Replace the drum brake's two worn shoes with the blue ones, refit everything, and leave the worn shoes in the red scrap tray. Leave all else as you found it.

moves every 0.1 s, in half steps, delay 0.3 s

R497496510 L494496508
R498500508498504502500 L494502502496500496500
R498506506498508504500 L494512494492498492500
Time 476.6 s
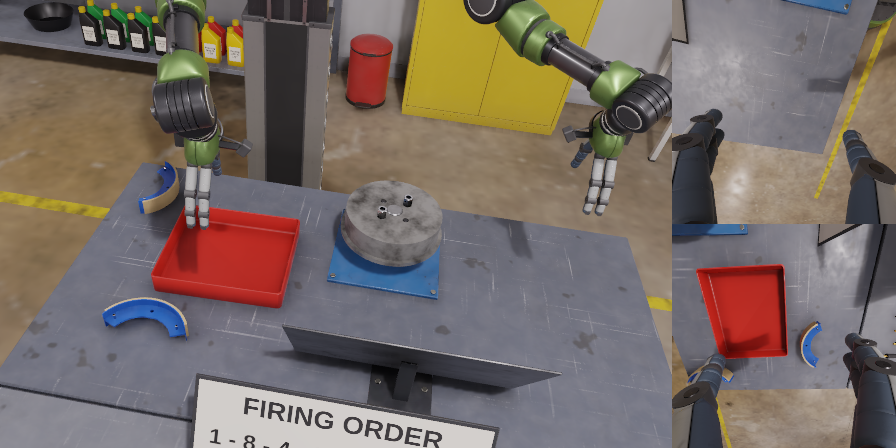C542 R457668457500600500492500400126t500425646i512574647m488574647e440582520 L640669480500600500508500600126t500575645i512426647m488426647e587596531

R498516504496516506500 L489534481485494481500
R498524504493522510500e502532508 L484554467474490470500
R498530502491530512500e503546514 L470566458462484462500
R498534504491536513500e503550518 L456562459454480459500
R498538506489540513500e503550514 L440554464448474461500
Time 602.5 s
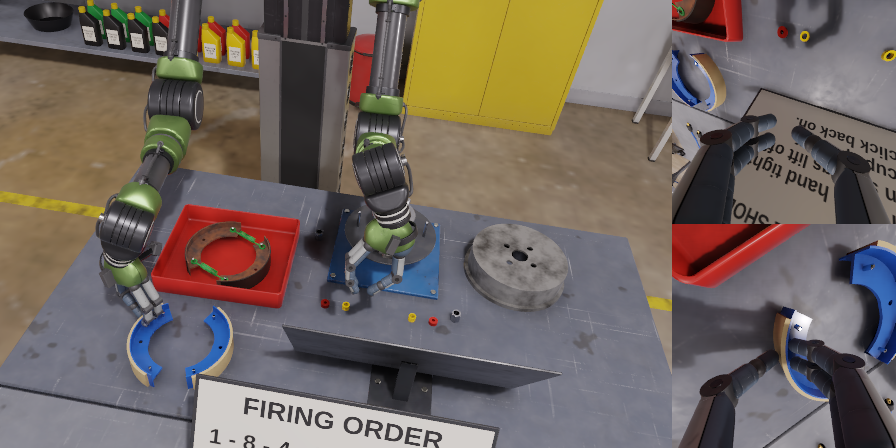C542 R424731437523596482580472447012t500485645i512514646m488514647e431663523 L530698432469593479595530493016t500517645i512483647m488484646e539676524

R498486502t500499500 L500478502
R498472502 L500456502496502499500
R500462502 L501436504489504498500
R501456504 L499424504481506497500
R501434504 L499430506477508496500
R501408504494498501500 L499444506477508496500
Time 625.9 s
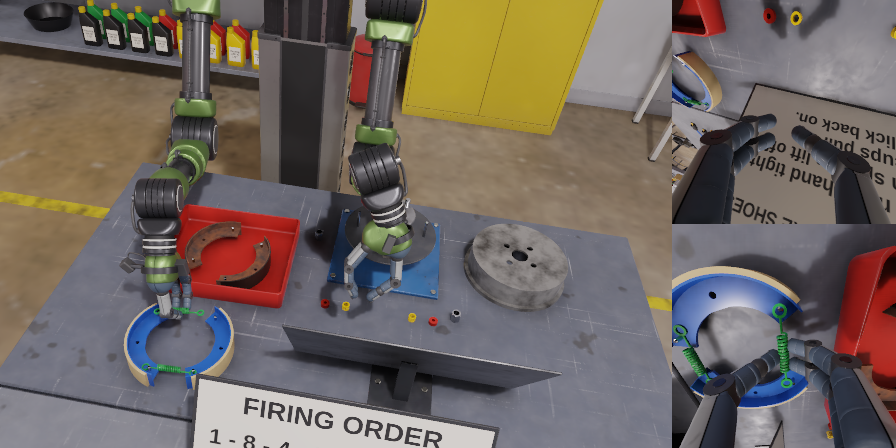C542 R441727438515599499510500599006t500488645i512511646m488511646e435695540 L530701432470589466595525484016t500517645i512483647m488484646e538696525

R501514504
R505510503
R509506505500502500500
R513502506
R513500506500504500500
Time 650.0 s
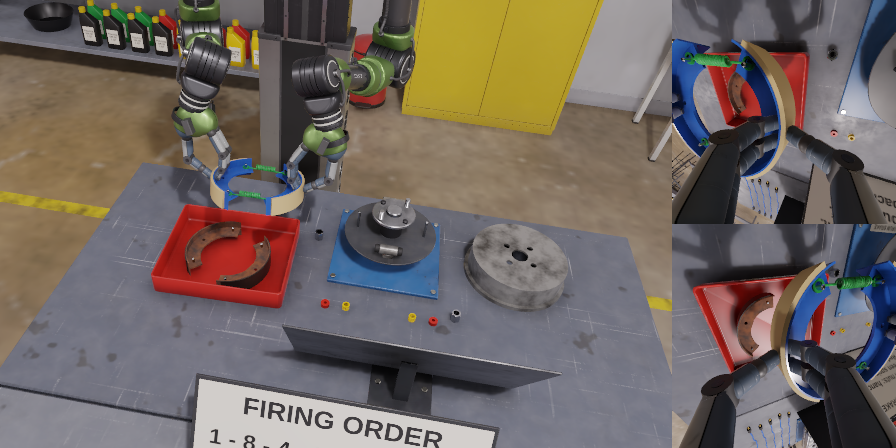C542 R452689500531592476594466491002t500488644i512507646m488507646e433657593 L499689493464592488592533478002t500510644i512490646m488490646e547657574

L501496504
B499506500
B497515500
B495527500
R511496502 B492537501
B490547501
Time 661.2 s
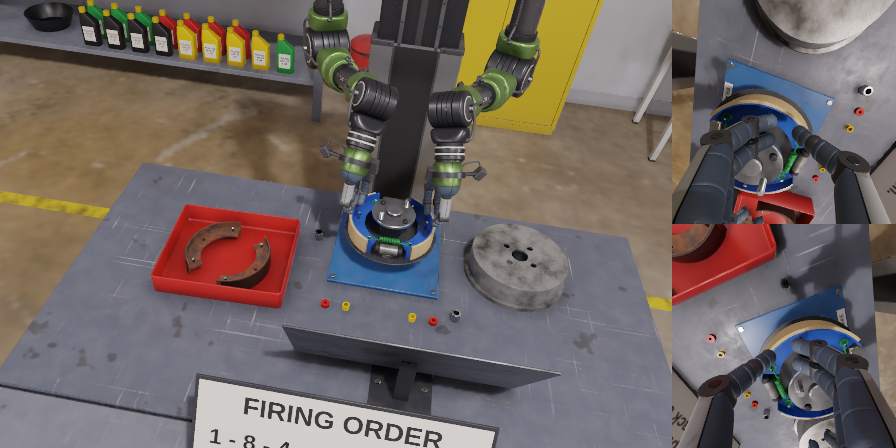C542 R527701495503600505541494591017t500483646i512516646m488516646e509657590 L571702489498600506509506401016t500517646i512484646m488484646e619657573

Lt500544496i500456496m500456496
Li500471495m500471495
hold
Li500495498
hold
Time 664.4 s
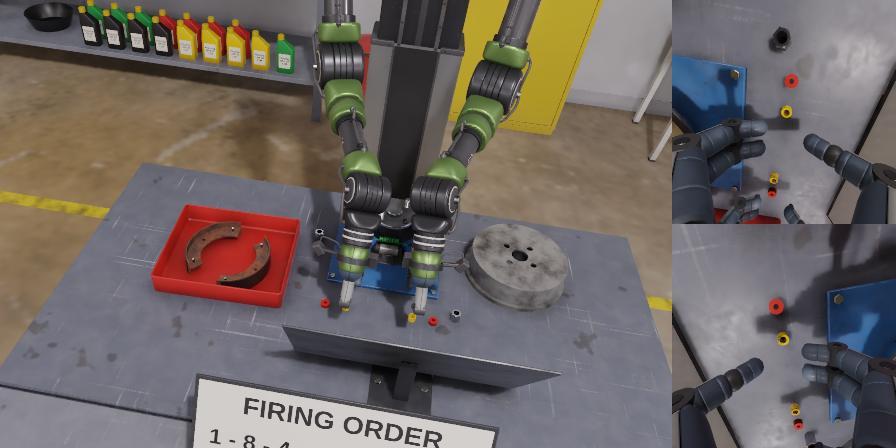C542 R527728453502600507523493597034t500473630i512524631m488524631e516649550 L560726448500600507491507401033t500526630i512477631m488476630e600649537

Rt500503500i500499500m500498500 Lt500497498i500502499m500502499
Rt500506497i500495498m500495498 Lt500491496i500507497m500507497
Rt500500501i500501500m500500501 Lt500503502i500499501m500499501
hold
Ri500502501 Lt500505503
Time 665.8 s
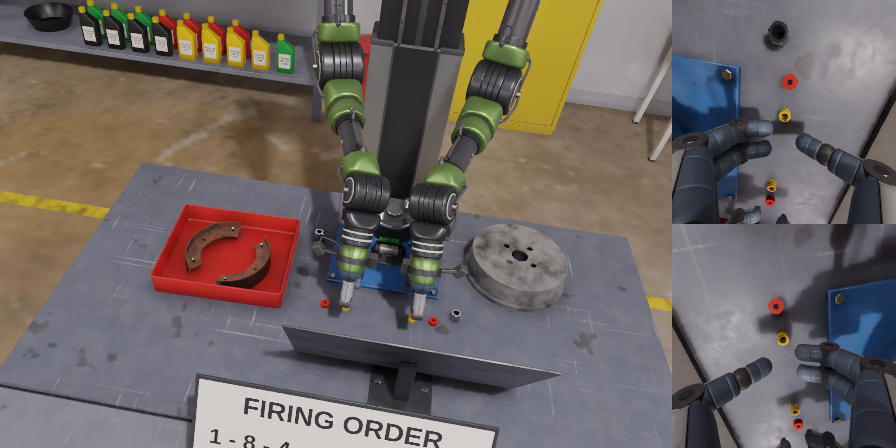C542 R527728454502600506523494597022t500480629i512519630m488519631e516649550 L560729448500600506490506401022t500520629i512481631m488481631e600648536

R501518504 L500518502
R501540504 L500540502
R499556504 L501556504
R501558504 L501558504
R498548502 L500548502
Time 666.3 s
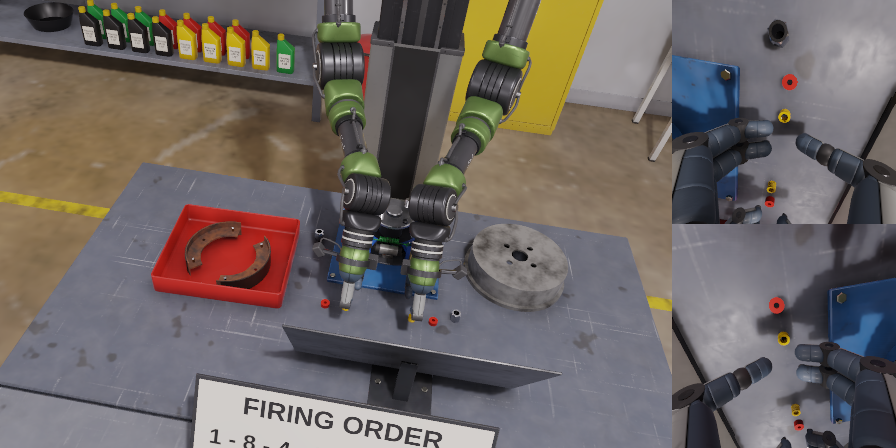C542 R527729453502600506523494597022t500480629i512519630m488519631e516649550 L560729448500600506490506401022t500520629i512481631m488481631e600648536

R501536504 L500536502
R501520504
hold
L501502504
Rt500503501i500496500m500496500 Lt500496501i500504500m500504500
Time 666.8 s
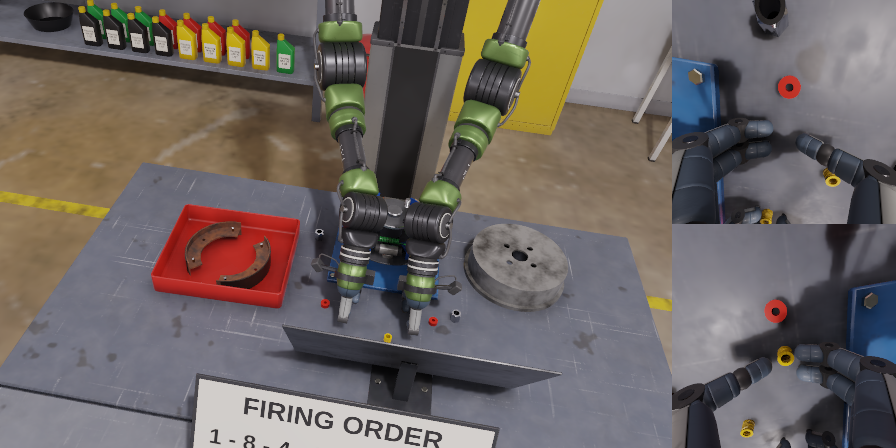C542 R527740454502600506523493597022t500480629i512519630m488519631e517646545 L560740448500600506490506401022t500520629i512481631m488481631e597646531

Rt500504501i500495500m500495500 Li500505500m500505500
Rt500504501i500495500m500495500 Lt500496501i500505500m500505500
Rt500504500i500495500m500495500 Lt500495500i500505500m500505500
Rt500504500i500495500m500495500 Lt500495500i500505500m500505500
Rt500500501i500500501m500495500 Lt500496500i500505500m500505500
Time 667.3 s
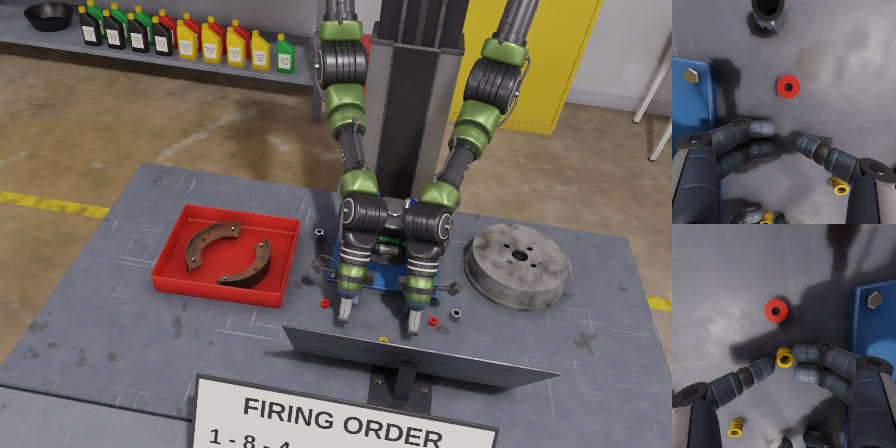C542 R527741453502600506523494597017t500483629i512516630m488516631e517646544 L559741448500600506490506401016t500517629i512484631m488484631e597645531

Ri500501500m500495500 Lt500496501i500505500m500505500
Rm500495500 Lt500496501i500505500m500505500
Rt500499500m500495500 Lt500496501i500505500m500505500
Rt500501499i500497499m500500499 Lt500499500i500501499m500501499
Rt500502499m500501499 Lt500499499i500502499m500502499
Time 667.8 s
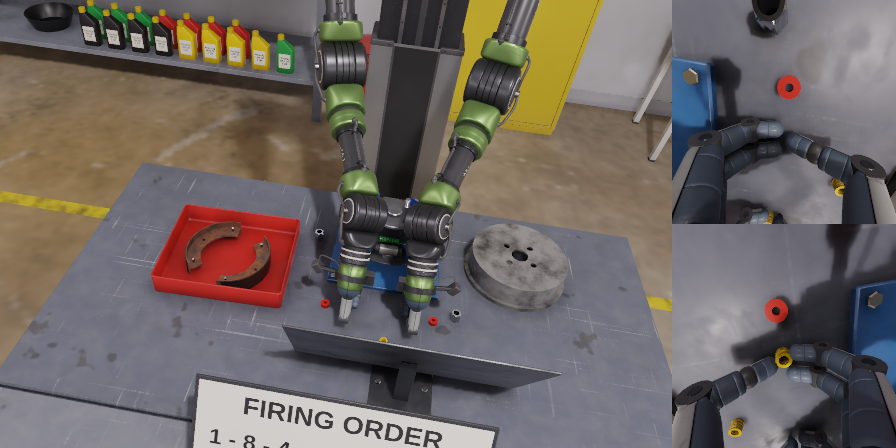C542 R527741453502600506523494597009t500486629i512514631m488509631e517646544 L560741448500600506490506401002t500510629i512491631m488491631e597645531

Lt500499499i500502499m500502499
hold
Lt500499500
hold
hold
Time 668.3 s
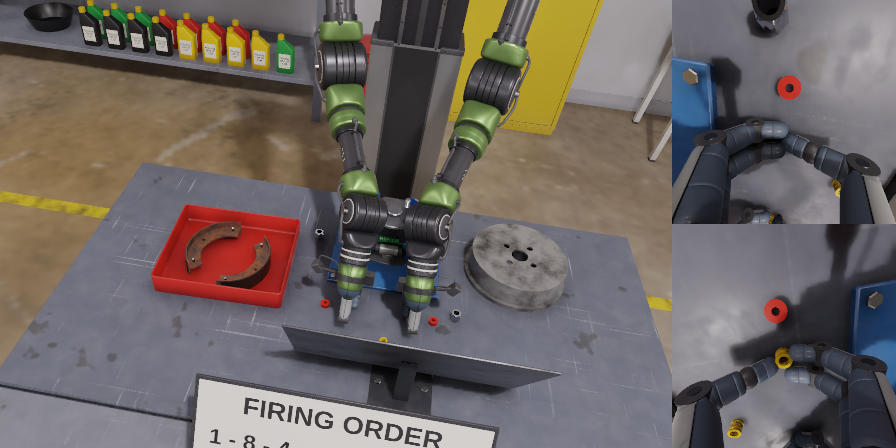C542 R527741454502600506523494597007t500486628i512513631m488507630e517646544 L560742448500600506490506401000t500506628i512495630m488495630e597645531

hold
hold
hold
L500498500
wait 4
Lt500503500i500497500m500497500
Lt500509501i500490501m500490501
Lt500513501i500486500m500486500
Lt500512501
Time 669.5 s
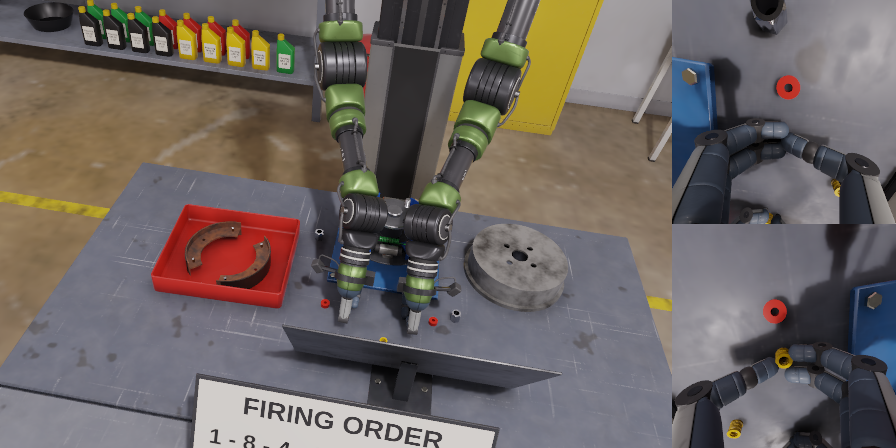C542 R527741454502600506523494597007t500486628i512513631m488507630e517646544 L560742448500600506490506401000t500506628i512496630m488496630e597645530

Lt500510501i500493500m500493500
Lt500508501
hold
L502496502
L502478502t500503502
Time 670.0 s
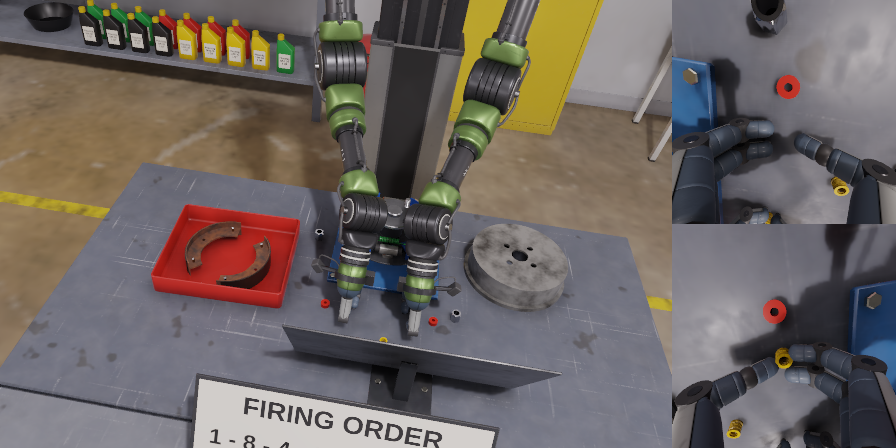C542 R527741454502600506523494597007t500486628i512513631m488507630e517646544 L559741448500600506490506401021t500519628i512482630m488482630e597645531

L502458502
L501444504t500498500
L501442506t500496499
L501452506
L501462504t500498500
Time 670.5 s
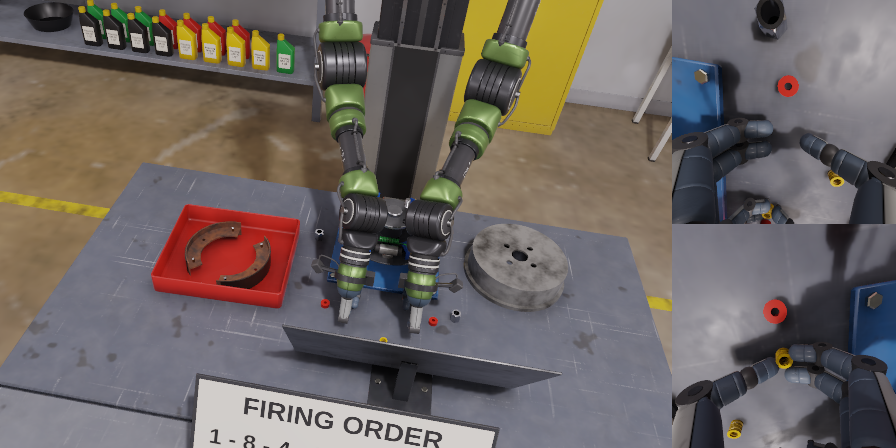C542 R527741454502600506523494597006t500487628i512513631m488507630e517646544 L560737448500600506490506401026t500524630i512481630m488481630e598646532

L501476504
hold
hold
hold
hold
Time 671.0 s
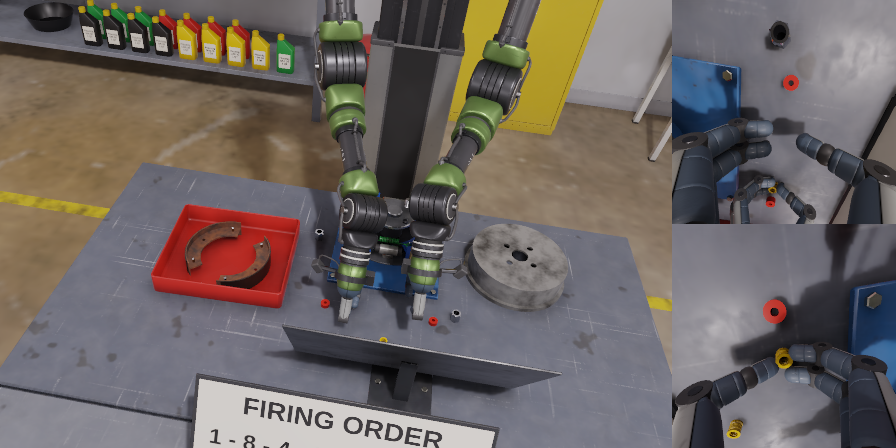C542 R527741454502600506523494597007t500487628i512513631m488507630e517646544 L560729448500600506490506401022t500520629i512481630m488481630e600649537

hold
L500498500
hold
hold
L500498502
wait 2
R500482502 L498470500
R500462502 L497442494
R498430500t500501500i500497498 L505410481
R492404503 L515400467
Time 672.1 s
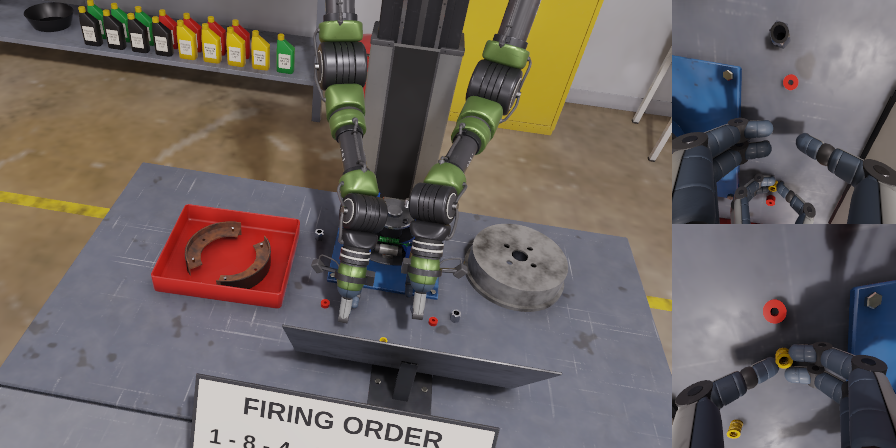C542 R527741454502600506523494597007t500487628i512513631m488507630e517646544 L560728448500600506490506401022t500520630i512481630m488481630e600649537

R473382506 L512422448
R451378510 L494456434
R419406514 L450486441
R405446517 L412496455
R443480513 L401498473
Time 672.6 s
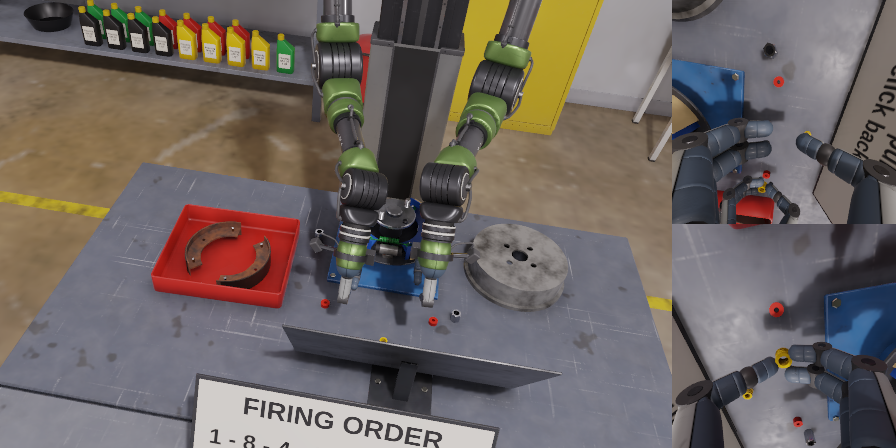C542 R525727454502600506523494597007t500486629i512513631m488507630e515649551 L561713443500600506490506401022t500520630i512481630m488481630e601648535

R498492502 L415496487
R526496500 L451496495
R524498500
R512498500500500502500 L498498502
hold
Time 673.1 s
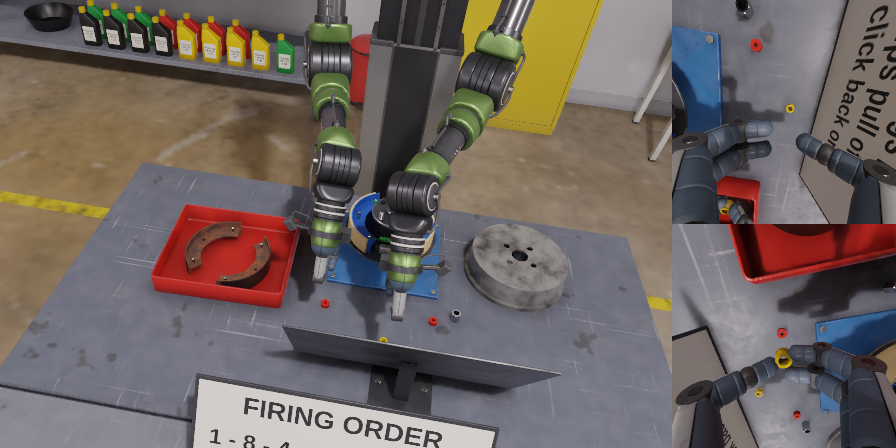C542 R513715456503600506523494597007t500486629i512513631m488507630e511652556 L546711433500600506490506401022t500520630i512481630m488481630e590638522

hold
hold
R500504502 L500502502
R500516502e499516496 L500514502e499514496
R503534504e499534496 L502534502e499532496
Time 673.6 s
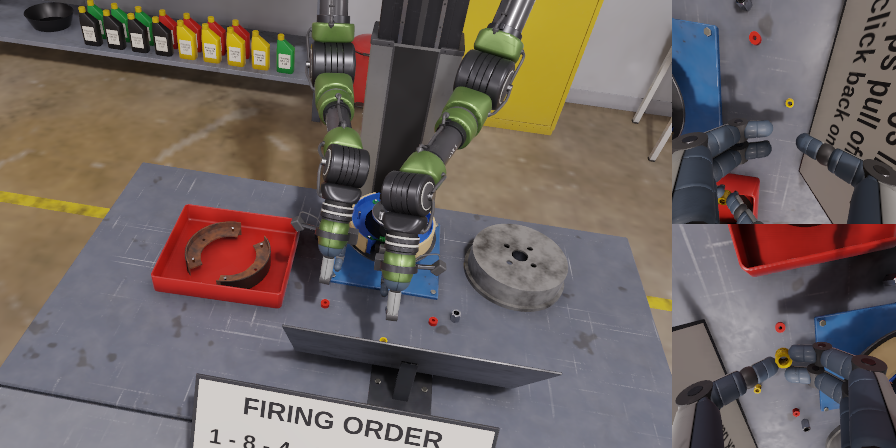C542 R516714455502600506523494597007t500486629i512513631m488507630e512651555 L544711433500600506490506401022t500520630i512481630m488481630e588636520

R503550504e499550496 L502552502e499546494
R500560502e499552496 L502562502e497548494
R500560500e499552496 L500560502e497548494
R500558502e499552496 L501558504e499550496
R500548502e499552496 L500546502e500552498
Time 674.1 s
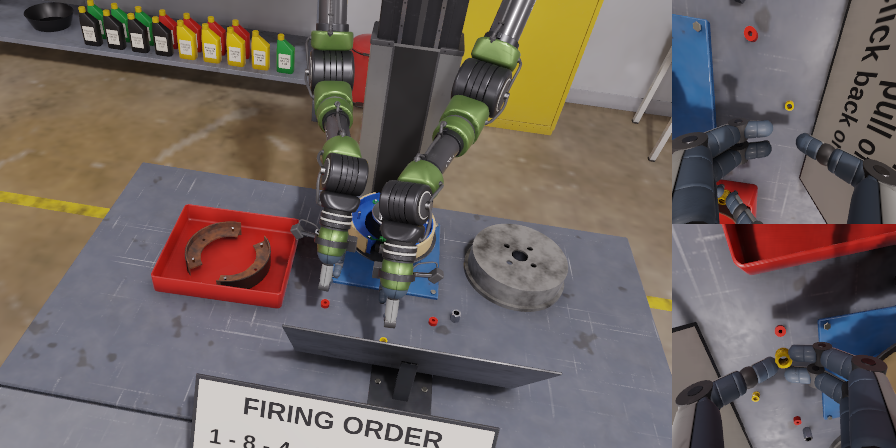C542 R516721456502600506523494597007t500486629i512513631m488507630e512656556 L543717433500600506490506401022t500520630i512481630m488481630e588641520

R501532504e500546498 L503532504e502546500
hold
hold
L500498502
L500498502
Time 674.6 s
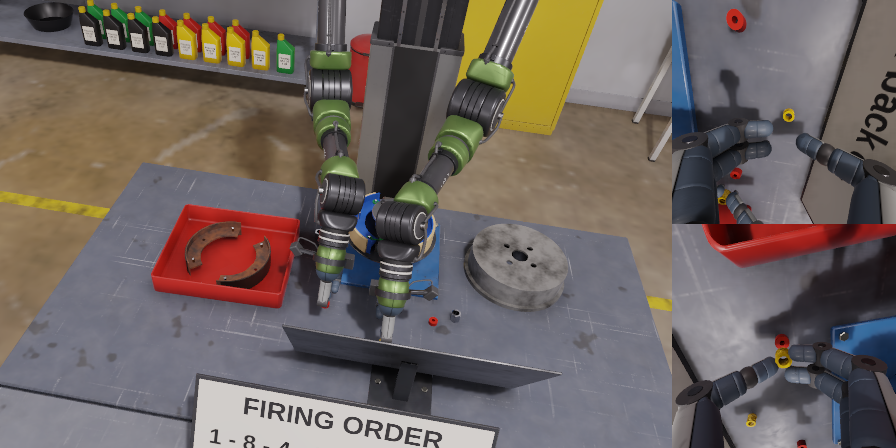C542 R516732455502600506523494597007t500486629i512513631m488507630e512667556 L543728433500600506490506401022t500520630i512481630m488481630e588652520

hold
Ri500498499
L500500502500502500500
L500510500500512500500
L500520498500526500500
L499530496500534500500
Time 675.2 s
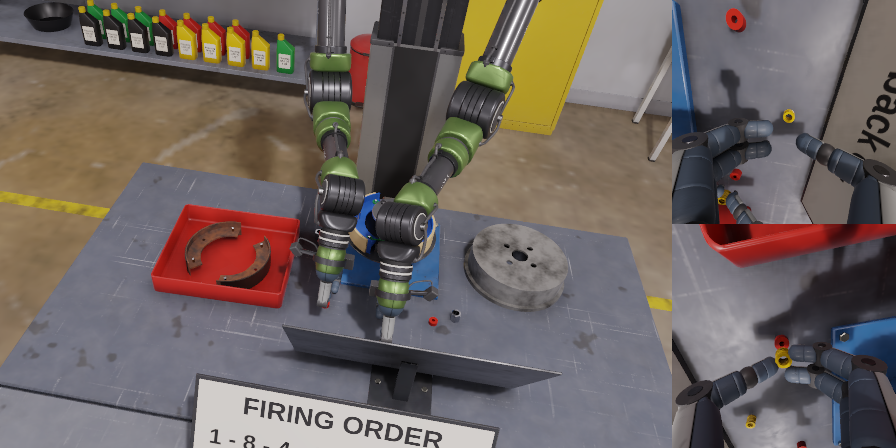C542 R516732456502600506523494597007t500486629i512513631m488507630e512669556 L543728433500600506490506401022t500520630i512481630m488481630e588653520

L499534496498536502500
L500542498500528502500
L500546498500520502500
L502540500500510500500
L502532502
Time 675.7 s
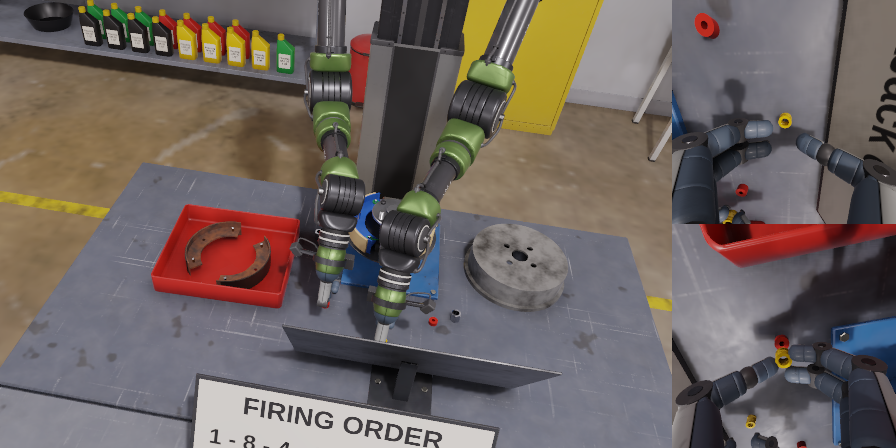C542 R516732456502600506523494597007t500486629i512513631m488507630e512669556 L543733432501600506474506404022t500520630i512481630m488481630e588652518

L503518504
hold
L502506502
hold
hold
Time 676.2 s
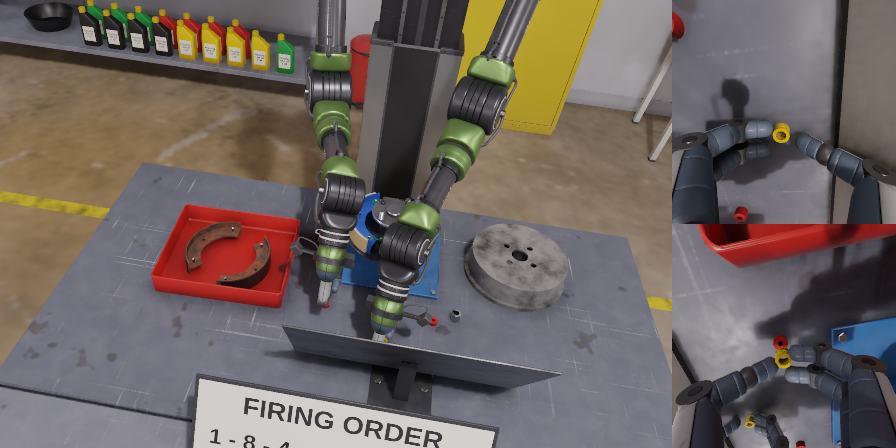C542 R516732456502600506523494597007t500486629i512513631m488507630e512669556 L543741432501600505465505406022t500520629i512481630m488481630e587648514

hold
Lt500502500
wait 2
L503502504t500503501
L505500507t500497501i500504500m500504500
Lt500496500i500505500m500505500
Rt500502499i500499500 Lt500496500i500505500
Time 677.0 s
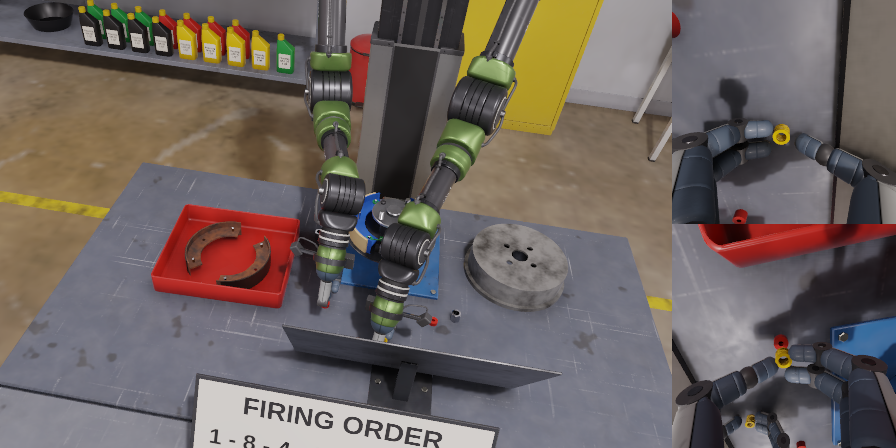C542 R516732456502600506523494597007t500486629i512513631m488507630e512669555 L543741432501600503465503406021t500519629i512481630m488481630e587648515

Lt500496500i500505500m500505500
Lt500496500i500505500m500505500
Lt500501501i500501500m500505500
L503500506502500500500i500499500m500505500
Lm500505500
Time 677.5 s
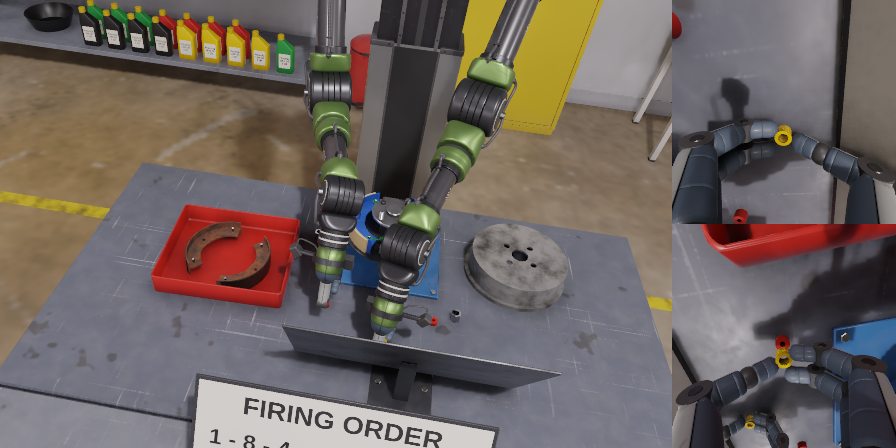C542 R516732455502600506523493597007t500486629i512513631m488507630e512669555 L543741432501600505465505406012t500515629i512486631m488486630e587649515

Lm500505500
Lt500499500i500502499m500500499
hold
Lm500499500
Lt500498499i500502499
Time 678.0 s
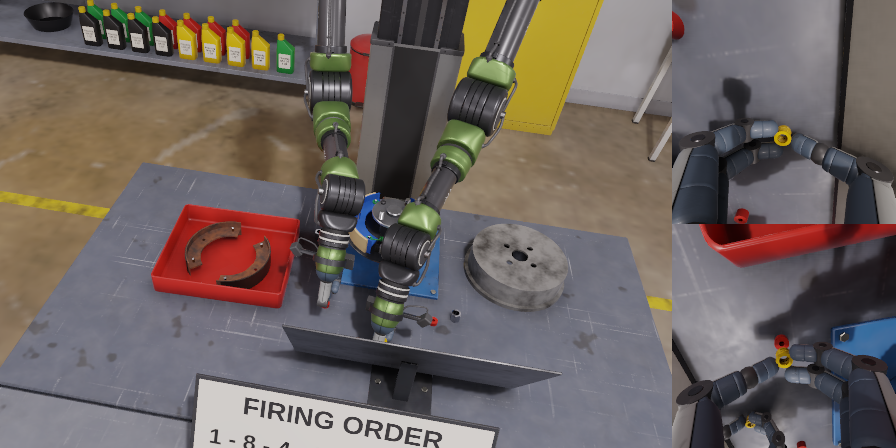C542 R516732456502600506523494597007t500487629i512514631m488507630e512669556 L543741432501600506465506407008t500514629i512486631m488493630e587648514

hold
Lt500499500
hold
hold
R502494500 L503494504e497490496
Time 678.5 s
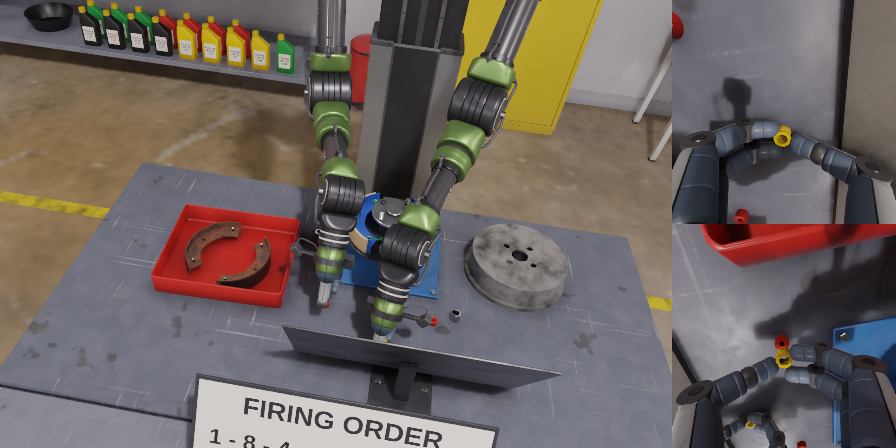C542 R516732456502600506523494597007t500487629i512514631m488507630e512669556 L543741432501600506465506407007t500513628i512487631m488493630e587648514

R502482500e499482496 L503482504e497478496
R500462502e499464496 L503464504e499464496
R500444502e500452498 L502444502e500454500
R501436504e499446496 L503436504e502450502
R501438504e499446496 L501436504e500448500
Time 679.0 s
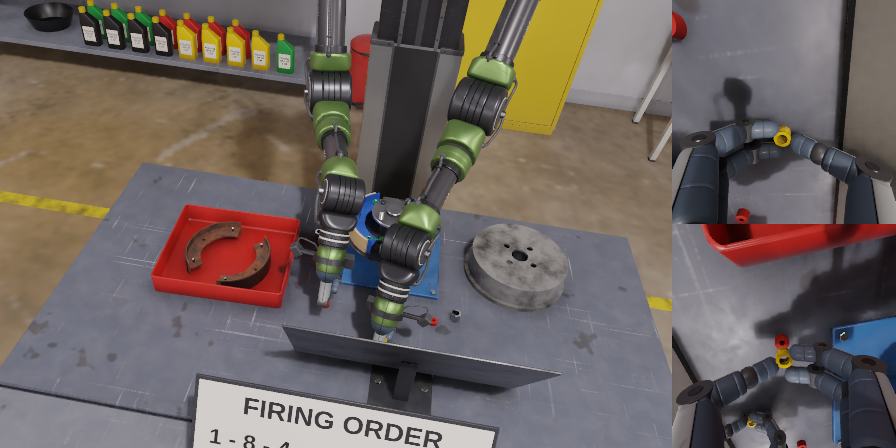C542 R516732455502600506523494597007t500487629i512514631m488507630e512668555 L543741432501600506465506407007t500514629i512487631m488493630e587648515

R501446504e499446496 L501442504e497444496
R500452502e499446494 L500448502e497440492
R500464500e499448494 L500460502e492434485
R500478500 Le494452485
hold
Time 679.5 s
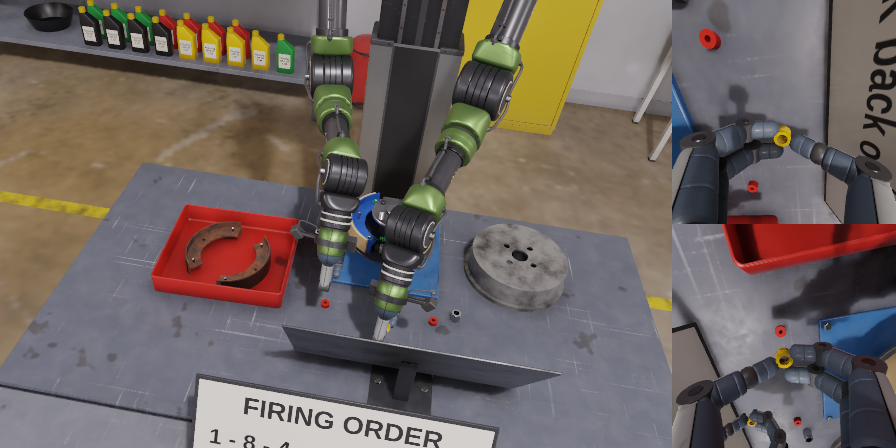C542 R516719456502600506523494597007t500487629i512514631m488507630e512658556 L543729432501600506465506407007t500514629i512487631m488493630e588639516

L503498504
hold
hold
R503482504 L503480504
R503466508 L503462506
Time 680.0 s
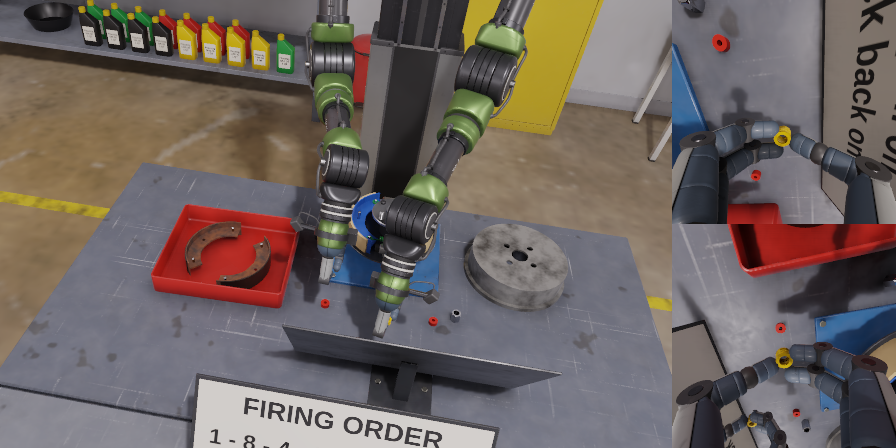C542 R515715455502600506523493597007t500487629i512514631m488507630e512651555 L543724432501600506465506407007t500514629i512487631m488493630e587631514

R513458532500504500500 L507436517500498500500
R524464565500508500500 L513418534500494500500
R538474603500512500500 L526410567500486500500
R548480630500514500500 L539416597500480500500
R555484645500516500500 L552442626500476500500
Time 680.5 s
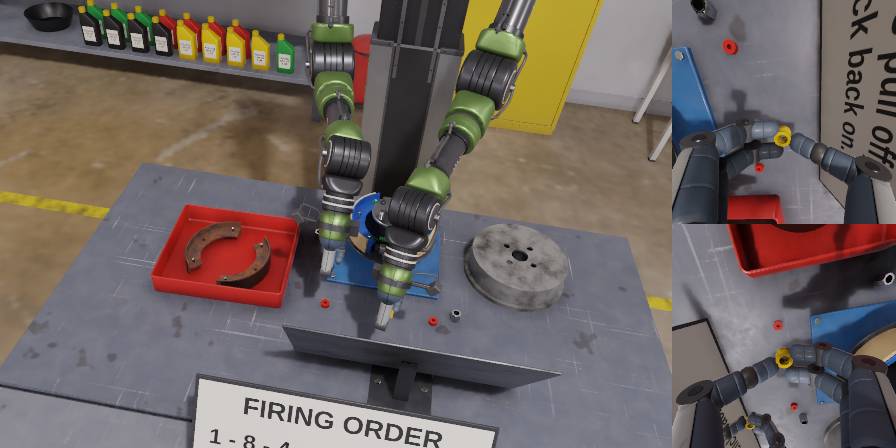C542 R516710458502600506524494597007t500487629i512514631m488507630e512652557 L544718433501600506466506406007t500514629i512487631m488493630e589635518

R555484649500518500500 L556468641500472500500i500502500
R552488642502518500500i500497499 L559490647502470500500
R546494627502516500500 L561498646502468500500t500498499
R534516590502512500500 L561502646502470498500
R520532552 L559502647502470498500
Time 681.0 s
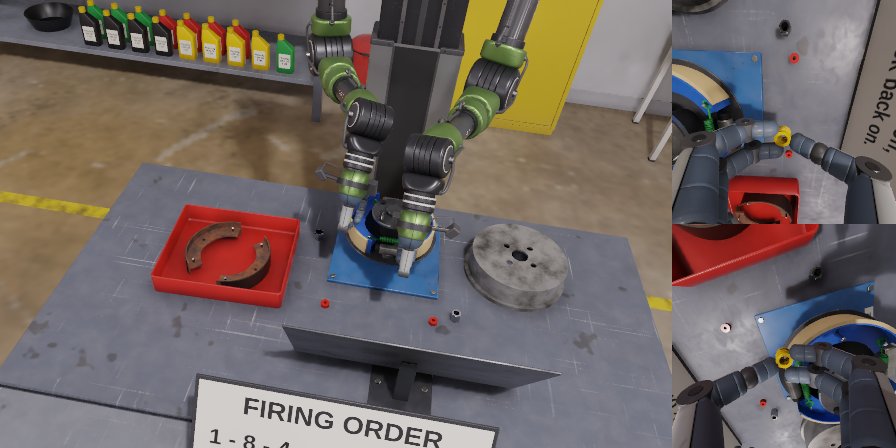C542 R527706486503600505535495594007t500487629i512514631m488507630e511657581 L553704456500600505481505402007t500514629i512487631m488493630e600650541

R507532521 L556504641502472500500
L552508628502474500500m500501500
L538522589502480500500
R500500502 L522534551
L507532521
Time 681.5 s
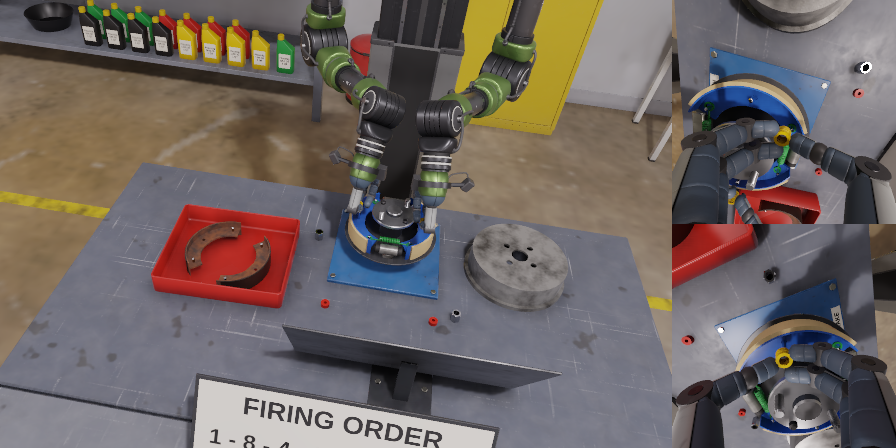C542 R532709500503600505541494591007t500487629i512513631m488507630e507657594 L564704484499600505501505400006t500513629i512487631m488493630e615657567

L501520508
hold
hold
hold
hold
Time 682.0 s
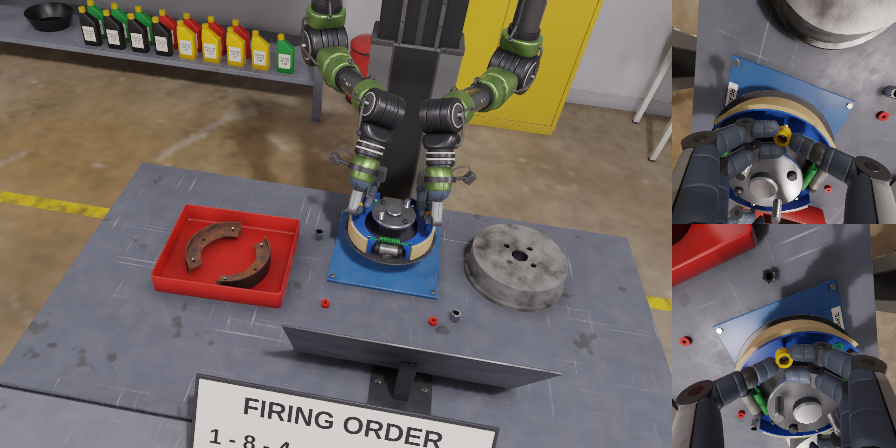C542 R532710500503600506541494591007t500487629i512513631m488507630e508657594 L569710495498600506509506401006t500513629i512487631m488494630e622657577

hold
hold
R502506500 L500506500
R504512499 L500514500
R504518501 L500520500t500499500i500503499
